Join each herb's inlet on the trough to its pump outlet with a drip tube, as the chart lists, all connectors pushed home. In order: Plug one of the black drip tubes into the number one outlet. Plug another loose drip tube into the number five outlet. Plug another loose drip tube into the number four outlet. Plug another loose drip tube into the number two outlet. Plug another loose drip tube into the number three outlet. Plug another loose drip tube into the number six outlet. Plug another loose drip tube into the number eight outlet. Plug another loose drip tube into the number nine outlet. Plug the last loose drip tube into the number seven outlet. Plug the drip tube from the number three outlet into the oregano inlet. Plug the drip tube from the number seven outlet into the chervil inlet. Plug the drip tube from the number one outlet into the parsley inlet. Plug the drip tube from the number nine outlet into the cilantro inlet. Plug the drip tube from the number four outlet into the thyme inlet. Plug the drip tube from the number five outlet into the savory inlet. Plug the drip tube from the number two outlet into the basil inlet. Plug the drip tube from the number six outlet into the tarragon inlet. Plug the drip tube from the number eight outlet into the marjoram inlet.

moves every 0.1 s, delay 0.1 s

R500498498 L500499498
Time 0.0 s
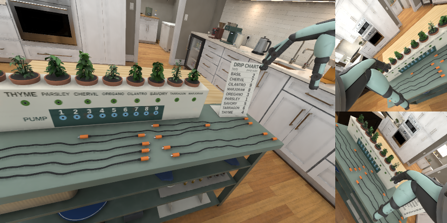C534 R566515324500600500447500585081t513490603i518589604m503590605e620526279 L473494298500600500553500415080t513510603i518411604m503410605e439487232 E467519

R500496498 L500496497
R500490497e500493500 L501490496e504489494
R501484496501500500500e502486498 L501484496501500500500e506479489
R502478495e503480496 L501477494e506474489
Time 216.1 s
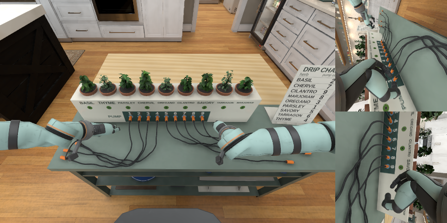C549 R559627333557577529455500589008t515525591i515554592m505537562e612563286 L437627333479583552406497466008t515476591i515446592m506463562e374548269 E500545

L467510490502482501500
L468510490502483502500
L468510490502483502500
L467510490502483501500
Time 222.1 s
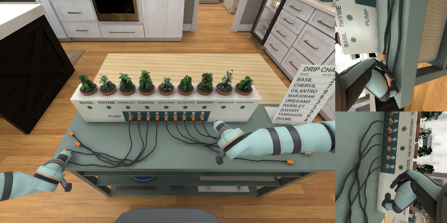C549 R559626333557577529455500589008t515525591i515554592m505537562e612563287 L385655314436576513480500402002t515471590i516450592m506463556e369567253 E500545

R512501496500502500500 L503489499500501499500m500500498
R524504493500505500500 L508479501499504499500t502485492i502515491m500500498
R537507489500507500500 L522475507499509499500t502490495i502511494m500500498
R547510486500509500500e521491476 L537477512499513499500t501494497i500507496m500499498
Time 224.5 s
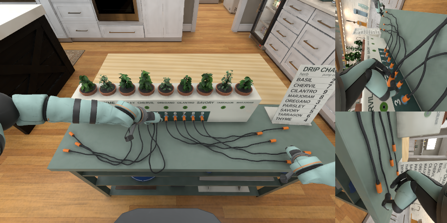C549 R634648312564577498503500600008t515525591i515554592m505537562e632552255 L489629350491588547401497485002t515471590i515451592m506462552e412554305 E500545

R499498499 L525497519499511498500
L510500517500506499500
L502499510
Lt502485492i503515490
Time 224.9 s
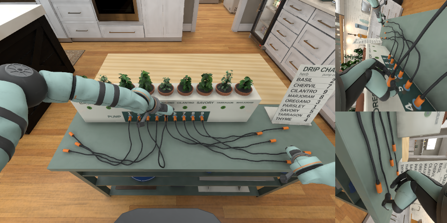C549 R634648312564577498503500600008t515525591i515554592m505537562e631552255 L499629359499588547400499499002t515471590i515451592m506462552e426545309 E500545

Lt502489495i502511493
Lt502493497i502508496
hold
hold
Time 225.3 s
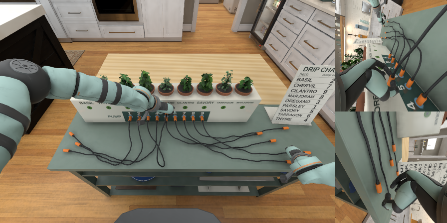C549 R634648312564577498503500600008t515525591i515554592m505537562e632552255 L499628359499588547400499499002t515471590i517451592m506462552e426545309 E500545

L499499498
L498500497
hold
hold
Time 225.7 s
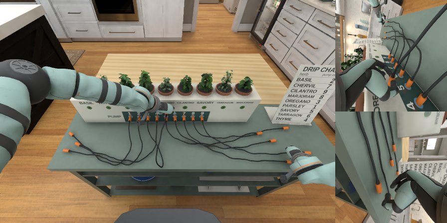C549 R634648312564577498503500600008t515525591i515554592m505537562e632552255 L499629359499589547400499499002t515472590i517451592m506462552e426546309 E500545

hold
R497504499501502500500 L499495500
R496510499501504500500 L498493502
R497513500500504500500 L498495503
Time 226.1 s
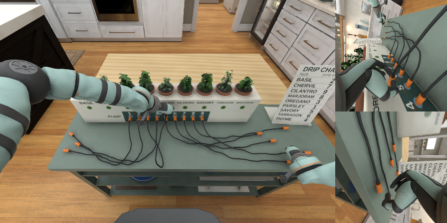C549 R633650312564577497505500600008t515525591i515554592m505537562e631555256 L499628359499588547400500499002t515472590i517451592m506462552e427543309 E500545

R497515499500503500500 L499498504
R498512499 L499499503
R499507499t499503500i500497500 L501499501
R499502499t499505500i500495500 L502501499504500500500
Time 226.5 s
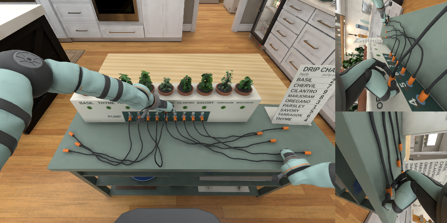C549 R633656312564577495509500600008t515525591i515554592m505537562e630560258 L499628361499589547400499499002t516472590i517451592m506462552e431540310 E500545

L500501500507500500500t501489495i500511493
Ri501495500 L497500503506501500500t502487494i501513492
Rt501499499i500497499 L499499502503504499500t502485493i501514491
R500501498t502506495i502491495m500500498 L499498502t502484492i503515490
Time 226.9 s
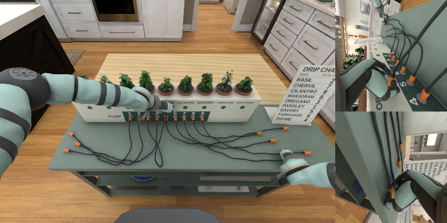C549 R633656312564577495509499600004t514528591i515552592m505537562e630560259 L499628362500585552400499500002t516472590i516451592m506462552e424550309 E500545

Rt502513492i503486491m500500497 L498497502501501500500t502482491i504516489
Rt502516491i503485491 L498498501
Rt502516491i503484491m500500497 L498499501500500500500
Lt500483491
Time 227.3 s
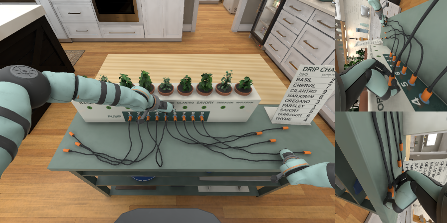C549 R633656312564577495509499600003t514528590i516551591m505537560e630560259 L499628363502585553400500503002t518471590i515451592m506462552e425548309 E500545

Rm500500497
hold
hold
Rm500500498 L496498501
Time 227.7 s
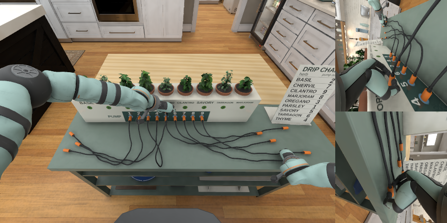C549 R633656312564577495509499600003t514529590i515551591m505537556e630560259 L499628363502585553400500504001t518471590i515451592m506462552e425548309 E500545

L495499502500500500500
L496499503500501500500
Rm500500498 L497499504500502500500
L497499505500502500500
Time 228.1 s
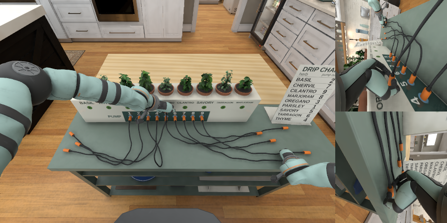C549 R633656313564577495509499600003t514529590i515551591m506537555e630560259 L499628363503585553400500506001t518470590i515450592m506462552e428544310 E500545

L497498506500501500500
L497497507500501500500
L497498507
Lt498485491i504518488
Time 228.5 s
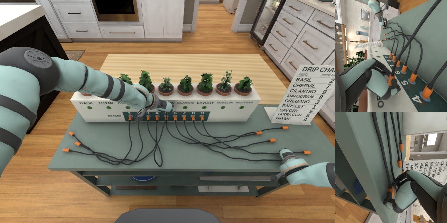C549 R633656313564577495509499600003t514529590i515551591m506537553e630560259 L499628365504585553400500508001t518470590i515450592m506462552e435539311 E500545

hold
L497498503
hold
hold
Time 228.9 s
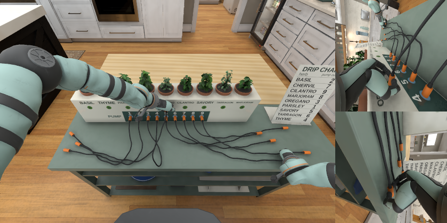C549 R633656313564577495509499600003t514529590i515551591m506537553e630560259 L499628365504585553400500508001t518470590i515450592m506462552e435539311 E500545

R496489500499499500500 L498498501t499492496i502510495
R491478501499496500500 L498498500501500500500t500499500i500501500
R477474505499492500500t502514492i503485491m500501499e502482500 Lt500501500i499499500
R461477509499488501500t502515491i503484490 L497497499t500501500i499498500
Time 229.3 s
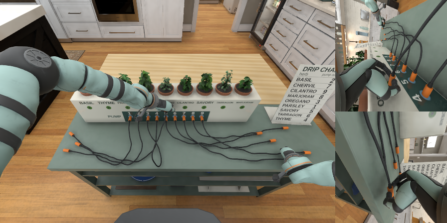C549 R628649313564577498502500600003t514529590i515550591m506537553e630555258 L498628364504585553400500508003t519472590i515449592m506462552e433539310 E500545

R454482511499487502500t502516490i503483489 L497490492500498500500t500502500i500498500
R452486512499486502500t502516491 L494481484500497500500t500499500i501501500
R451487511499486501500 L477481481500494500500t499502500i500498500m500500501
R451487511499486501500e492503518 L461487482501490500500t498502500m500501505
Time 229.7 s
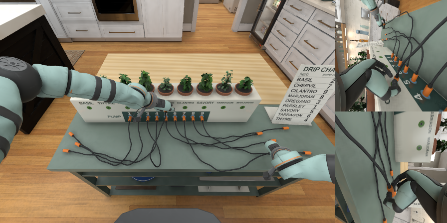C549 R610644318561578509484502599002t514529590i516549591m505538552e630554260 L496623360502585553400499505004t518472590i516448592m506462552e422543308 E500545

R451488511498486502500t502512494i502488492 L451497487502488500500t497503500m500501507
R451488512498486502500t501507497i500492495 L448507492502488500500m500501506
R452488512499486501500t501506497i501493496 L448512495502488501500t498501500m500500505
R452488512499486502500 L448512495502488501500
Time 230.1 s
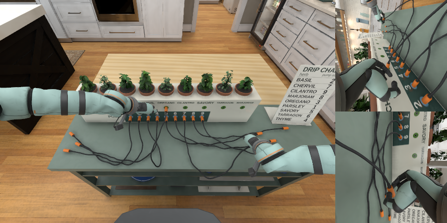C549 R586638325556580521461504592003t514529590i515550591m505538552e625557270 L472624356490583555401499485007t516475590i515446592m506463560e397554296 E500545

R452488512499486502500e485503524 L448511495501488501500m500500503
R452488511499486502500e482501526 L448511495501488501500
R452488511499486502500 L448511494502488501500
R452488512499487502500 L449511494502488501500
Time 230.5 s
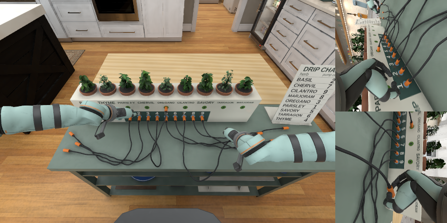C549 R565634331549582530442504581003t514528590i515550591m505538552e618558280 L449629354479581554406498467008t515475590i515446592m506464562e384559283 E500545

R452488512499487502500 L449511495502488501500
R453488511498486502500 L449511495502488501500
R453488511498486502500t502507497i502492495e475495524 L449511495502488501500
R453488512499486502500t501506498i501493496e473494524 L449510495502488501500
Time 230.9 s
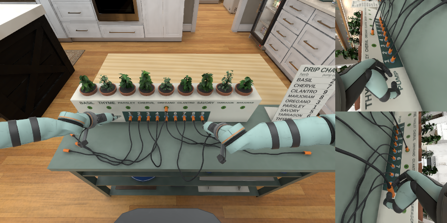C549 R543629337540584537427505568003t514528589i515550591m505538552e608558291 L426635352469580552413498450008t515475590i515446592m506464563e376561272 E500545

R453488512499486502500t502508497i502491495e472495522 L448510495502488501500
R453488511499486502500t501510496i502490494e473495520 L449510495502488501500
R453488511499486502500t501512494i502488493e471493519 L449510495502488501500
R453488511499486502500t502514493i502487491 L449511495502488501500
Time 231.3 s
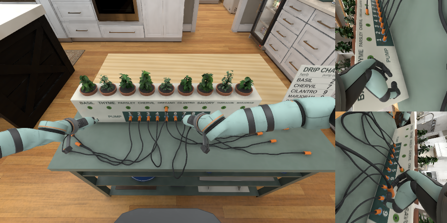C549 R522625342530585543414504551002t514529590i517549591m505538552e596555300 L403640350459578547424499435008t515475590i515446592m506464563e372563262 E500545

R454487511499486502500t502515492i501485490 L450511495502488501500
R454488511499486502500t503515492 L453512495502489501500
R453488512499486502500 L466512496502492501500
R454488512499486502500t504515493 L482511497501495501500
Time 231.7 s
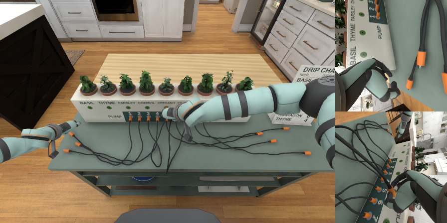C549 R500620348518586547405503531002t513529589i516549591m505538552e581552307 L383646349452577542435500424008t515475590i515446592m506463563e371568256 E500545

R454489512498486502500 L493506498500497501500
R456494513498486502500e457488508
R464509516499486502500e458497505
R474523518499487502500
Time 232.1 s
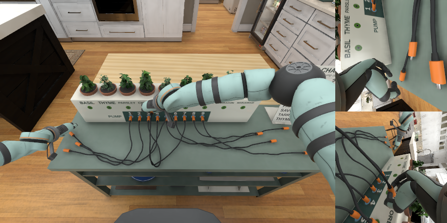C549 R481620354507588547401502510002t513529589i516549591m505538552e563548310 L381648348450577541437500423008t515475590i515446592m506463563e372569256 E500545

R487523515499491502500
R497518510500495502500
R502510504
R503502500t504513494i502486491
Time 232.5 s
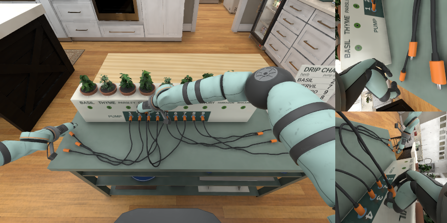C549 R477628359500589546400500501002t513529589i516549591m505538552e555551310 L381648348450577541437500423008t515475590i515446592m506463563e372569256 E500545

Rt504509497i502490494 L501498499
Rt504505499i501493496
hold
Rt502506498
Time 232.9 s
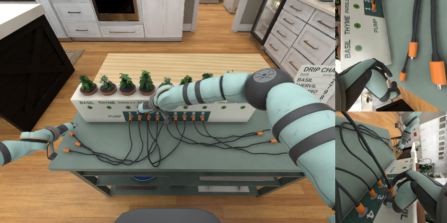C549 R477628360500589546400500501003t515528590i517549591m505538552e555551310 L381648348450577541437500423008t515475590i515446592m506464563e372569256 E500545

R502499498 L502498500
R503499497 L503497500
hold
hold
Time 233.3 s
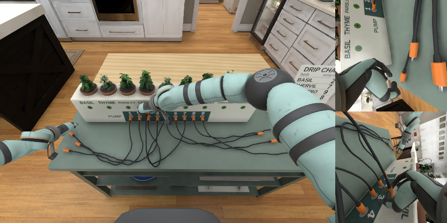C549 R477628359500589546400500501003t516528590i516549591m505538552e556551310 L381647349450577541437500423008t515475590i515446592m506463563e372569256 E500545

hold
R499498500 L502504498501498500500
R498497502 L503510498501497500500
R499497502 L503514498500497500500
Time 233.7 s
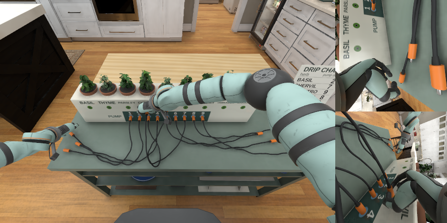C549 R477628360500589546400500501003t516528590i516549591m505538552e554551310 L382650348450577540438501421008t515475590i515446592m506463563e372572256 E500545

R501498503 L503515498
R502498503 L502512498500499501500
R502498502501499500500 L501507499t500498500i500503499
R502499502504495500500 L501503499t500495500i500506499
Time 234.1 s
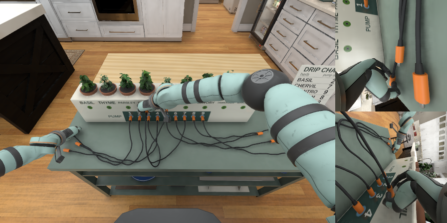C549 R477628362500588547400500500003t516528590i516549591m505538552e554552310 L382656348448576539440500420007t515475590i515447592m506464563e375578256 E500545

R502500502506492501500t501508496 Li500505500
R502500502504494501500t501510495i501491494
Rt500512494i501489493 Lt501499499i501503499
Rt501513494i502487492 Lt501492496i502509495m500500498
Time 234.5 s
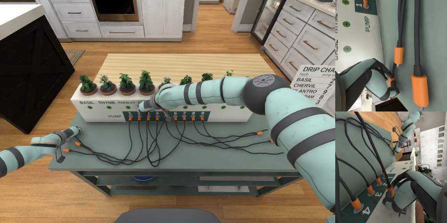C549 R476628363496586551400500492003t516528590i517549591m505538552e555555310 L382656349448576539440500420003t514472590i515449592m506464563e374578257 E500545

Rt501514493i502486491 Lt502486492i503515491m500500497
Rt501516492i501485490 L500501498500500500500t502485491i503516490
Lt502484491i503517490m500500497
Lm500500497
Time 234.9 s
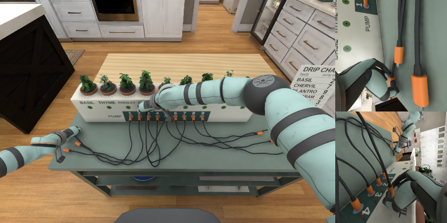C549 R476628363496586551400500492002t516529590i516549591m505538552e556555310 L382656349449576539440501420002t515471590i516449591m506463559e375578256 E500545

R501499500500499500500
R500499501500498500500 Lm500500497
R500499502500497500500
R500498503500496500500
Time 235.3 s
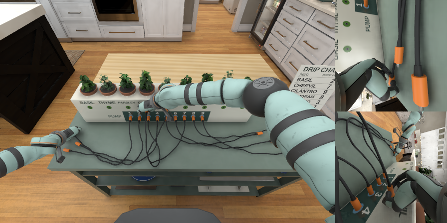C549 R476628363495586551401500490002t517529590i516549591m505538552e556556310 L382656349448576539440501420002t515471590i516449591m506463556e374578256 E500545

R500498504500495500500 Lm500500498
R501499506500496500500
R501499506500497500500
R501499507500498500500 Lm500499499
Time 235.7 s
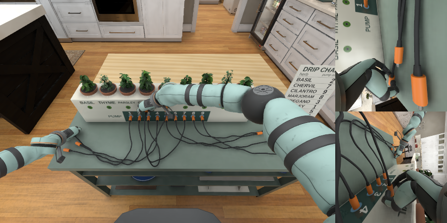C549 R476628365491586550402500483001t519530589i516549590m505538552e557563310 L382656349448576539440501420002t515471590i516449591m506463554e374578257 E500545

hold
R502499506501499501500t496514493
hold
Rt498515492i503485492
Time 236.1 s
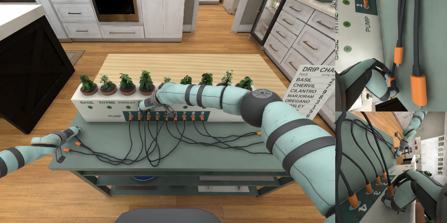C549 R476628366490585551402500481001t519530589i516549590m505538552e557564309 L382656349448576539440501420003t515471590i516450591m506462553e374578257 E500545

hold
R501499502t499509496i502491496 L501496500
R501499500t500501500i501499500 L504486500499502500500e495484504
R501499499t500499500i500501500 L512476501499506500500t502485491i503516490m500500499
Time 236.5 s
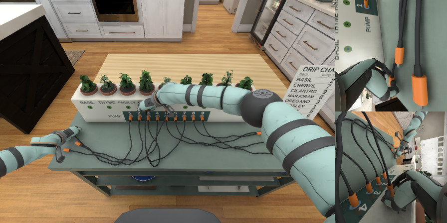C549 R476628366490585551402500481002t520529589i517550591m505538552e557564309 L383653349449576539439500421002t515471590i516450592m506462553e374575257 E500545

Rt500499500 L527473502498511499500t502488493i502513492
R501493496500501500500t499498500i499502499 L538475502496515498500t502486492i503515491
R501483490500502500500e503474504 L543479502496516498500t502485491i503515490
R507476483500505499500e506454506 L544482502496516498500t502484491i504516489
